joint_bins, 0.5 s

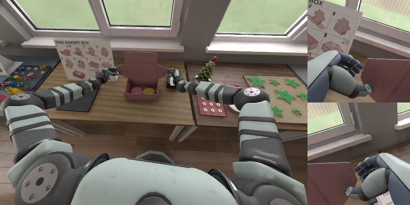R joints 90 22 58 79 -3 34 6, 693 -15 153, 47 77 -43, 86 -51 1, 36, tips 12 15 104, 17 64 105, 3 64 105, -11 64 102. L joints 91 62 55 83 -13 9 -8, 663 339 151, 58 -70 -42, -77 -64 0, 36, tips 12 -15 105, 17 -64 105, 3 -64 105, -10 -64 102. Torso joints 683. Base. Head 7 58. Camera 123 10 662, 52 6 -85, 12 -99 0

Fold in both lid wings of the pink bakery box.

127 124 129 128 130 131 129 102 128 130 128 128 125 128 128 125 128 128 125 128 128 126 128 131 129 133 128 102 128 125 128 128 130 128 128 131 128 128 131 128 128 128 128 128 128 128
